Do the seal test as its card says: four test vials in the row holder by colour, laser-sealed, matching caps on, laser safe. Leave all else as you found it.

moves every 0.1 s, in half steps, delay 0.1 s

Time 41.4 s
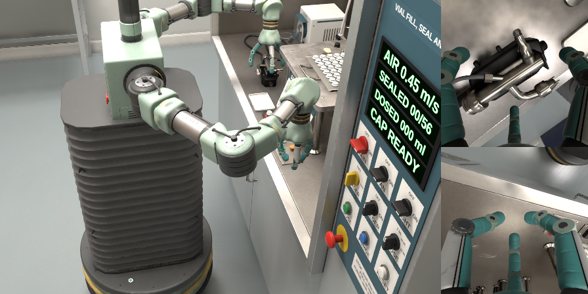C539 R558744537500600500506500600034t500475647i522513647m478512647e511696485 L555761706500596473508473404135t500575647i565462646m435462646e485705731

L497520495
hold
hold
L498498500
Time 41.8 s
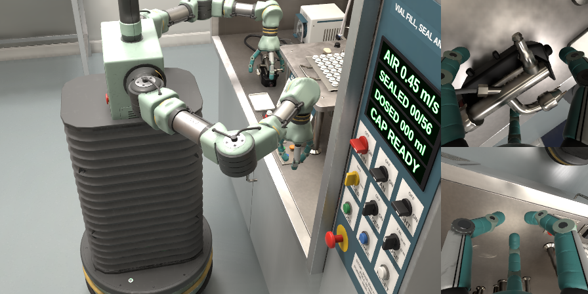C539 R558744537500600500506500600034t500475647i522513647m478512647e511696485 L555766704500596473508473404135t500575647i565462646m435462646e485708731

hold
Lt500496500i496502500m504502500
Lt500488500i489506500m511506500
Li490506500m511506500
Lt500492500i490506500m511506500
Lt500495500i490506500m511506500
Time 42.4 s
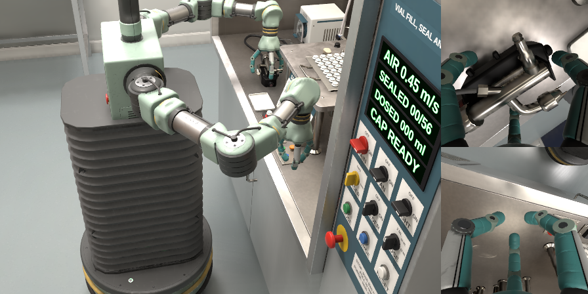C539 R558744537500600500506500600034t500475647i522513647m478512647e511696485 L555766704500596473508473404112t500564647i555468647m445468646e485708731

Lt500496500i489506500m511507500
Lt500494500i490506500m511506500
Lt500492500i490506500m510506500
Lt500491500i490506500m510506500
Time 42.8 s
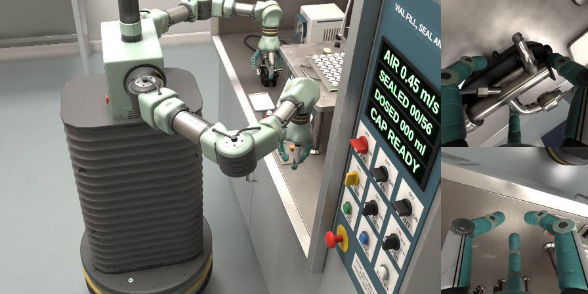C539 R558744537500600500506500600034t500475647i522513647m478512647e511696485 L555766704500596473508473404091t500559647i544474647m457475646e485708731

Lt500491500i501500500m504503500
Lt500499500i494503499m506503499
Lt500490499i481510496m518509496
Lt500481498i470516491m528515491
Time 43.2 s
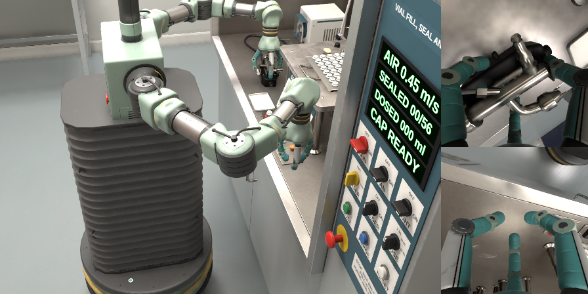C539 R558744536500600500506500600034t500475647i522513647m478512647e511696485 L555766704500596473508473404081t500553647i542477647m461478647e485708731

Lt500479497i468517490m530516489
Li468514490m531514489
hold
Lt500485498i468513490m532512489
Li468512490
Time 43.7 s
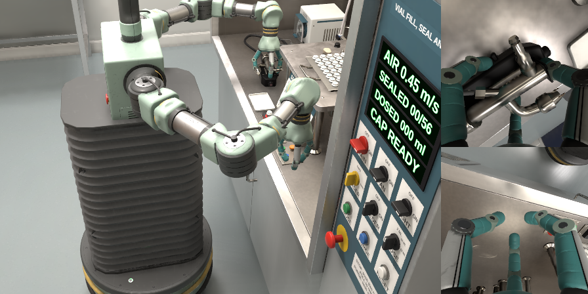C539 R558744536500600500506500600034t500475647i522513647m478512647e511696485 L555766704500596474508474404073t500547646i540480646m462481646e485708731

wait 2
R494488480500498492500 Li467511490m533511489
R492476455500498482500 L498492501
R490462423503496472500 L497474503
R488456405503496464500 L496450501
R487450390504496460500 L494430499t500487498i465511489m534512488
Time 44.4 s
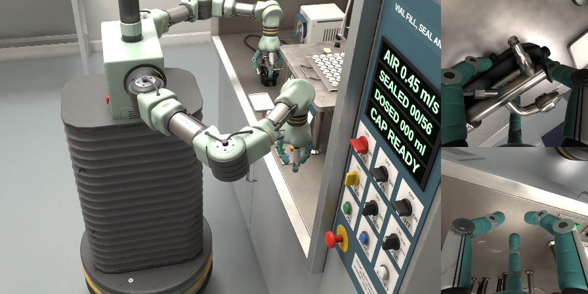C539 R558741529510600501505499600034t500475647i522513647m478512647e504696479 L555766704500596474508474404073t500546646i540479646m462480646e485707731

R484448385502494457500 L490424491501504496500t500490498m535512487
R485448383502494457500 L484430490505512489500
R484450385502494457500 L480442487509522480500t500491499i465511489m534510488
R483448389502496457500 L475452484511528472500t500492499
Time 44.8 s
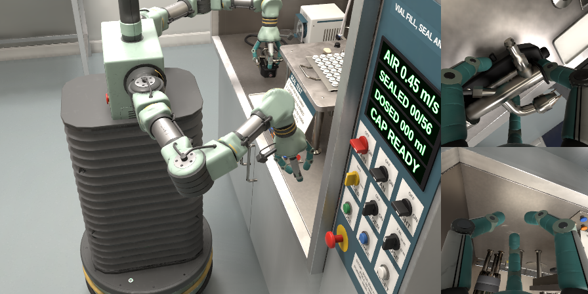C539 R557732509535593503501496600034t500475647i522513647m478512647e481698467 L554754703502596473504473404072t500543646i540478646m462479647e484702733

R481446392502494457500e384516476 L472460481513530470500
R478444402504494460500e392522486 L470462480513530470500t500493499i464510488m534509488
R476446410504496460500e407528494 L470462480515530471500e478496515
R476448422504496460500e416530498 L470462478513530470500e466500523
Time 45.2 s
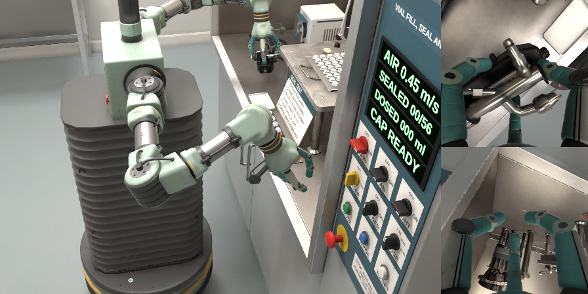C539 R555724491556582506496495600034t500475647i522513647m478512647e458700462 L550748701513597478486480403071t500543646i539478647m462479647e476700738

R476450430502496459500e425534503 L470464478513530470500t500494499i465512488m536507488e464498522
R474450436502494459500 L470466478513530470500m537506488e462494520
R472450438501494461500 L470468478513530470500t500495500e465494518
R469448439503496462500 L473470475513532470500i467512488m538505488
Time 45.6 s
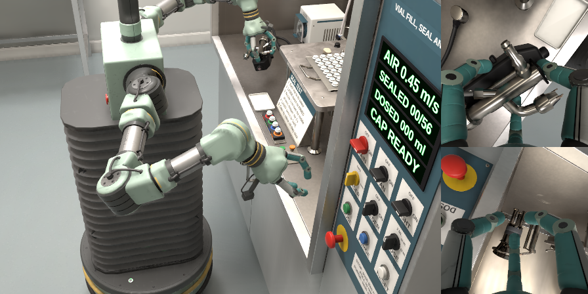C539 R551713475577563510491495599034t500475647i522513647m478512647e442707463 L545742696529594482463493407071t500543646i537477647m459480647e468700742

R468446443503496462500 L476470474513532470500t500496500
R467446443504496460500 L476474472516532469500i467513487m540503487
R468446445504494460500e481554512 L476476472516532469500
R468446445503494462500 L478478470514532468500t500496499i467513488
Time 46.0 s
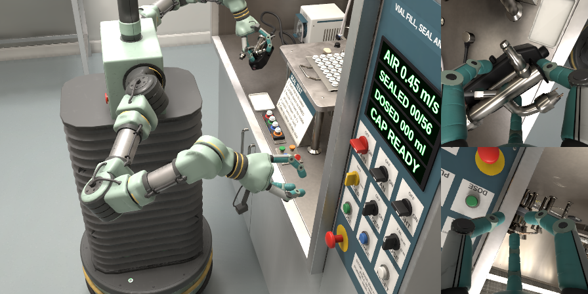C539 R546703465590542513487496599034t500475647i522513647m478512647e433714465 L541738692542589482446508416072t500543646i536477647m459481647e462700745

R468446445503496462500 L481480469514532468500
R468444443501496461500 L483482467514532468500
R468448445501496461500 L483484467514532468500
R472454452502496466500 L484486465514532468500t499496500m541501487
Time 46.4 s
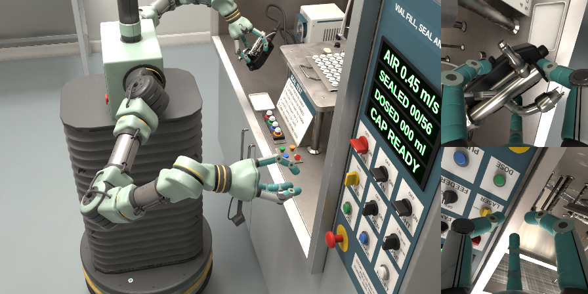C539 R541692454597518517483498599034t500475647i522513647m478512647e432723467 L538735686555581479434526429072t500543646i535476647m458482647e457702747

R478462462503496472500 L486486464514532468500t499496500i468515487
R487476478 L487490462514532468500t499496500m542499487
R492488492 L489490462514532466500t499496499
L489492462514532466500t499496499i469516488
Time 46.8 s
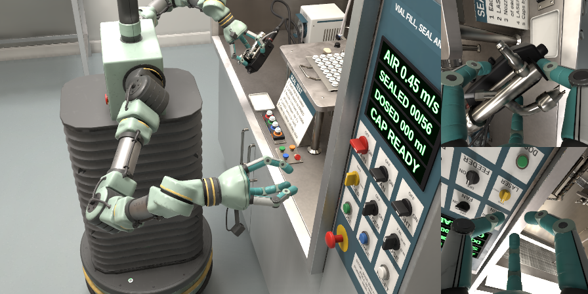C539 R537685447598501519481500598034t500475647i522513647m478512647e434728468 L537734680563573474429541442072t500544646i535475646m458483647e454704748

L489492462514532466500t499496499
L491492461514532466500t499496500i470517488
L493492461514534466500t499495500
L495492462516534467500t499495499
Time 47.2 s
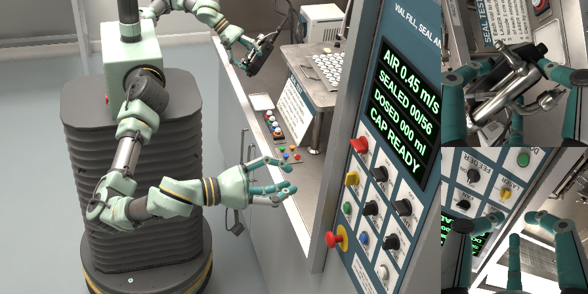C539 R537684447598500520480500598034t500475647i522513647m478512647e434728468 L535734671571561465430560462072t500544646i535475646m458485646e452707748

L497494462516532469500t499494499
L498494458513530470500t499494499
L502496451511526472500t499494499i470516488e523514491
L508496434510526474500t499494499
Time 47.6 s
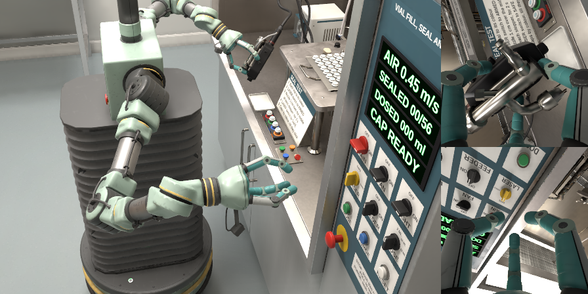C539 R537685447598500520480500598034t500475647i522513647m478512647e434728468 L535733664574551455437575480072t500545646i535476646m458485646e452710748

L514496415513526472500t499494499i471516488
L522498398513530472500t499494499
L531500388514530468500t499493500i471516489
L536500385514532468500t499493500
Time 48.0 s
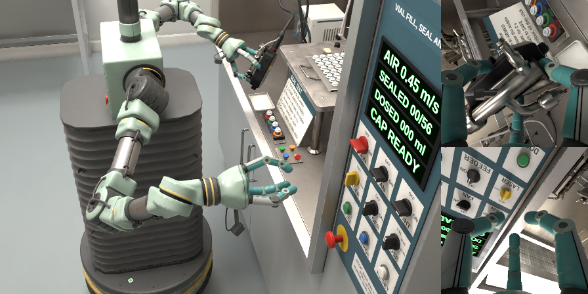C539 R537685447598500520480500598034t500475647i522513647m478512647e434727468 L538734649573542447447584493072t500546646i536477646m459486646e464715743

L536502383514532468500t499493499e592568425
L538500386514532466500t498492499e581576419
R496496501 L535502387514532468500t498492499i471514489e574572415
L533500397514530468500t498492499e566544423
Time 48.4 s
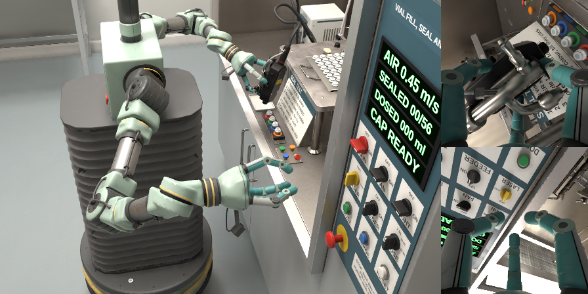C539 R537685447598500520480500598034t500475647i522513647m478512647e434727468 L546735627569533436463593508072t500547646i537478646m460486646e481727730

L528504410510526474500t498492499i470514489e555526435
L518514443509516481500t498492499
L506524475t498492499e507532473
L497520495t498491499i470512490e495528488
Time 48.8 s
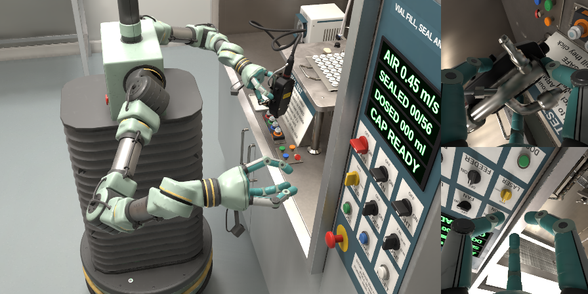C539 R537685446598500520480500598034t500475647i522513647m478512647e434728468 L552737610563526427481596518072t500547646i538479646m461486646e491735717

L494506501502502499500t498491499e495516495
Lt498491499i469511490e504494499
Lt498491499e506488501
Lt498491499
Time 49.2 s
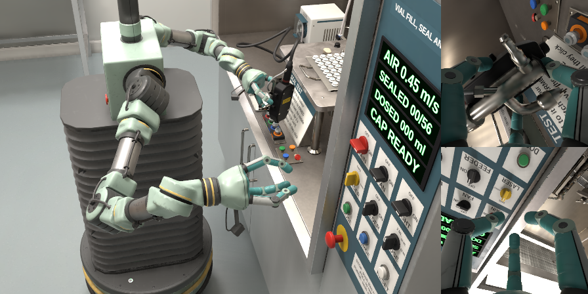C539 R537685447598500520480500598034t500475647i522513647m478512647e434727468 L552740609563526427481597518072t500547646i539480646m462485646e489740716

L498494501t498492499i468511490m537496489
Lt498492499
Lt498492499
Lt498492499
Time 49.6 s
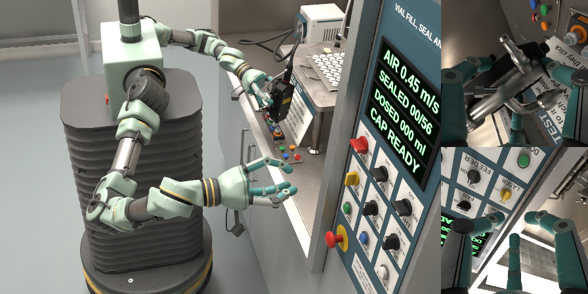C539 R537685447598500520480500598034t500475647i522513647m478512647e434727468 L552740609563526427481597518072t500548646i539480646m462485646e490739716

R496494501 Lt498492499
L497492503t498492499
Lt498492499
Lt498492499
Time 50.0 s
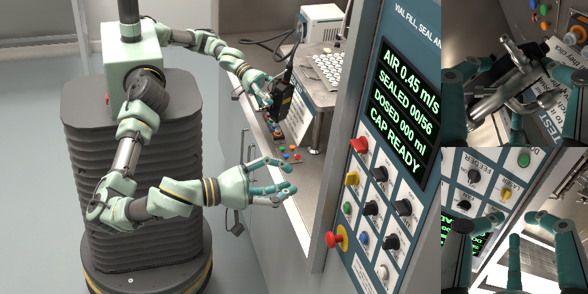C539 R537684446598500520480500598034t500475647i522513647m478512647e434727468 L552740609563526427481596518072t500548646i539480646m462485646e490739716

L496494501t498492499i468511489
Lt498492499
R506496501 Lt498492499
R520494501 Lt498492499i468510490
R543492500e539490491 Lt498492499
R563490497 Lt498492499
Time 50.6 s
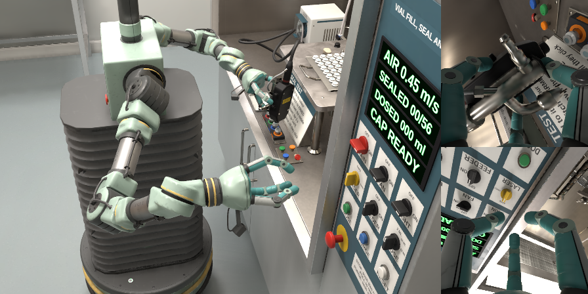C539 R537684446598500520480500598034t500475647i522513647m478512647e435727467 L552740609563526427481596519072t500548646i539480646m462485646e489739716

R573490495 Lt498492499
R573490495 Lt498492499i467510489
R563490497 Lt498492499
R546492499 Lt498492499
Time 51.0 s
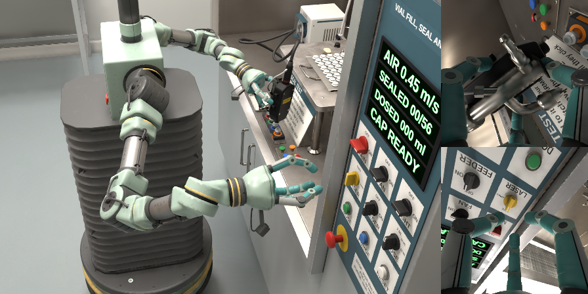C539 R550683446598500520480500598034t500475647i522513647m478512647e444723465 L552740609563526427481596519072t500547646i539480646m462485646e489739716

R527494500 Lt498492499i468510490
R510494500 Lt498493499
Lt498493499
R498496501 Lt498493499
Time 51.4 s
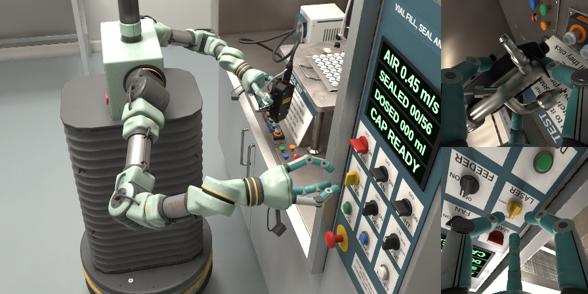C539 R558683445598500520480500598034t500475647i522513647m478512647e449720464 L552740609563526427481596519072t500548646i539480646m462485646e489739716

Lt498492499
Lt498493499i467509489
R505496505 Lt498493499
R520496511 Lt498493499
R532496514e527492498 Lt498493499i468509490
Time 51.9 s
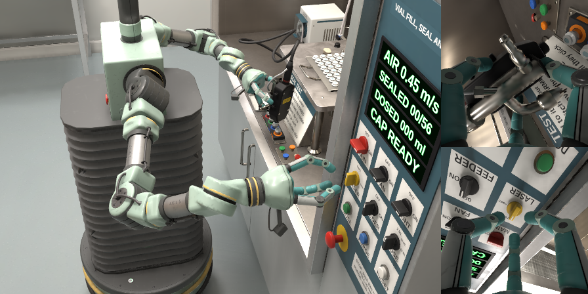C539 R559683445598500520480500598034t500475647i522513647m478512647e449719464 L552740609563526427481596519072t500548646i539479646m462485646e489739716

R536496515e529492499 Lt498493499
R533496510 Lt498493500
R529496509 Lt498493499i467509489
R521496505 Lt498493499
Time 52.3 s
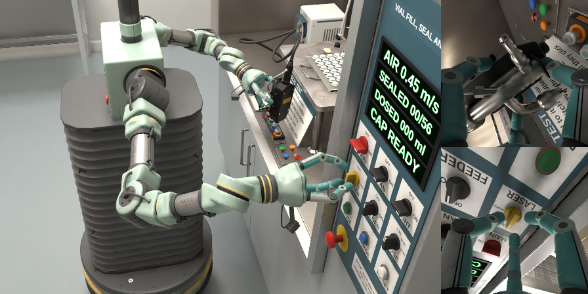C539 R567683447598500520480500598034t500475647i522513647m478512647e454718464 L552740609563526427481596519072t500548647i539479646m462485646e489739716

R509496504 Lt498493499
Lt498493499i468509490
Lt498493499m537497489
Lt498493499
Lt498493499i467509489
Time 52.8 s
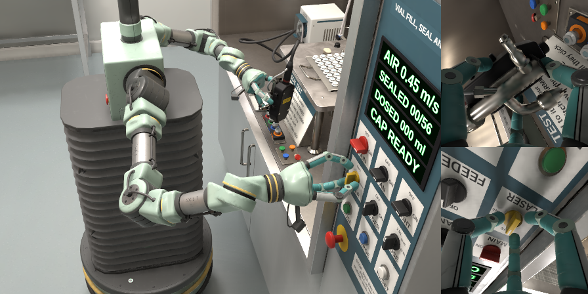C539 R569683448598500520480500598034t500475647i522513647m478512647e455716464 L552740609563526427481596519072t500547646i539479646m462485646e489739716

Rt500506500i492495500m508496500 Lt498493499
Ri491495500m509495500 Lt498493499
Rt500506500i495497500m505497500 Lt499493499
Rt500506500i496498500m504497500 Lt499493499
Rt500506498i493496497m507496497 Lt499493499
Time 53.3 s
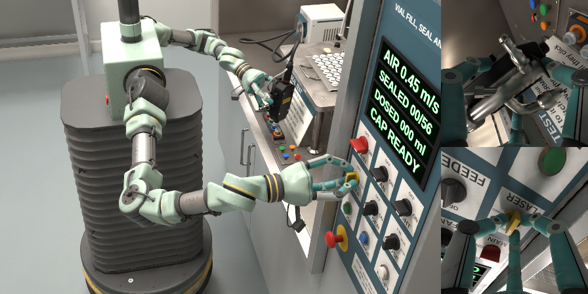C539 R569683448598500520480500598020t500481647i515509647m485509647e455716464 L552740609563526427481596519072t500547646i539479646m462486646e489739716

Rt500503500i498499500m502499500 Lt499493499
R498496501514500501500t500501500 Lt499493499
R496494501539500507500i501499500 Lt499493499
R498494501561500511500m500499500 Lt499493499
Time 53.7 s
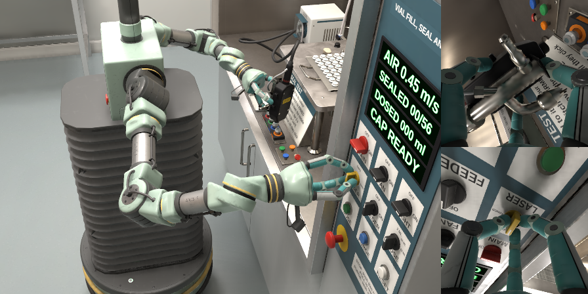C539 R569683448598500520480495598014t500485647i512508647m488508647e455716463 L552740609563526427481596519072t500547646i539479646m462486646e489739716

R498494501571500513500t500502500e504496499 Lt499493499
R498494501573500513500t500502499m499497500 Lt499493499
R498494500574500516500m498495500 Lt499493499
R498494500574500516500 Lt499493499
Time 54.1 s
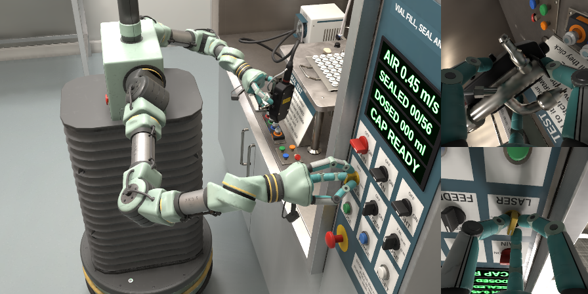C539 R569683448598500520483451586014t500485647i512507646m488509647e455716463 L552740609563526427481596519072t500547646i539479646m462486646e489739716

R496494501573500513500t500502499m499496499 Lt499493499i467508489
R496494501573500513500t500503499m499496499e502498500 Lt499493499
R496494499573500513500 Lt499494499
R496494499574500516500 Lt499494500
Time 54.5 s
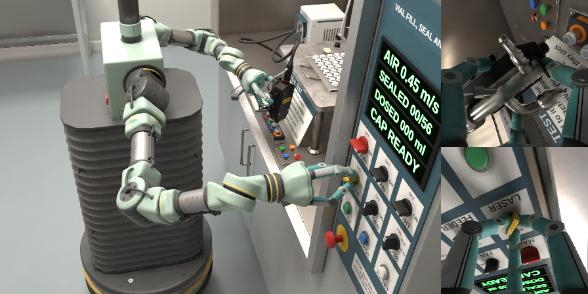C539 R569682448598500520489416554014t500485647i512507646m487507647e454714463 L552740609563526427481596519072t500547646i539479646m462486646e490739716

R496496499574500516500m500497499 Lt499494500
R498496500575500514500t500503498i500501500e504494499 Lt499493500
R498496500573500513500t500504498m501497499 Lt498493499
R496496501559500510500 Lt498493499
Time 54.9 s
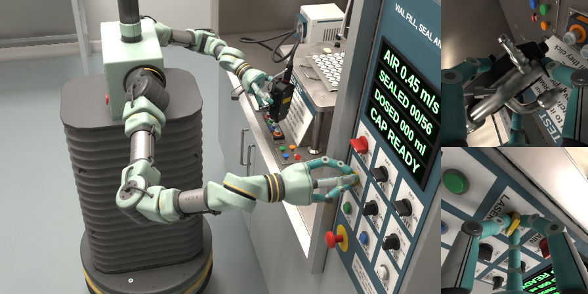C539 R569682447598500520498400509014t500485647i512508646m487507646e454713463 L552740609563526427481596519072t500548647i539478646m462486646e489739716

R496496501534500506500i500499501 Lt498493499
Ri500499500 Lt498494499
Lt498494499
Rm501495500 Lt498493499
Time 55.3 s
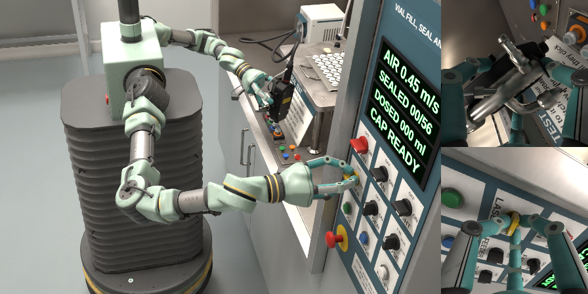C539 R569682447598500520502401488013t500485647i512507647m488508647e454713463 L552740609563526427481596519072t500547646i539478646m462486646e489739716

Lt499493499
Rm501494499 L496500501t499493499
L493512504t499494499
L490522506t499494499e484528496
L492524506t499494499e483532494
L493514502t499493500e489524493
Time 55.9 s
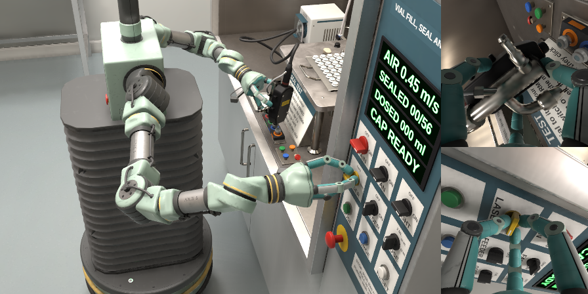C539 R569682447598500520502401488013t500485647i512507646m488508647e454713463 L551743610563526427481596519072t500547646i539478646m462486646e488741716

Rt500504498m500494498 L496504501t499493500e499506498
Lt499493499e504496499
Rt500505499 Lt498493499e506492499
Rm500493498 Lt498493499e506492499
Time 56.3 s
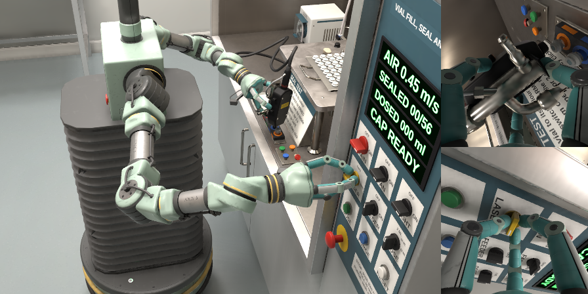C539 R569682447598500520502401488013t500485647i512507646m488508647e454713463 L551746610563526427481596519072t500547646i539478646m462486646e485746715

Lt499493499e506492499
Lt498493499e506492499
Rt500504498 Lt498493499e506492499
Rm501492498 Lt499494499e506492499
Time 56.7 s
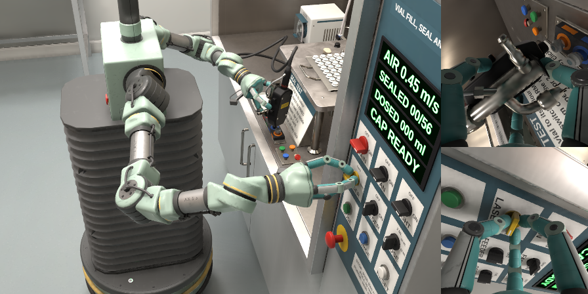C539 R569682447598500520502401488013t500486647i512507647m487508647e454713463 L551746610563526427481596519072t500547646i539478646m462486646e485746715

Rt500504497 Lt499494499e506492499
Lt499493499e506492499
Lt499493499e506492499
Rm501492498 Lt499493499e506492499
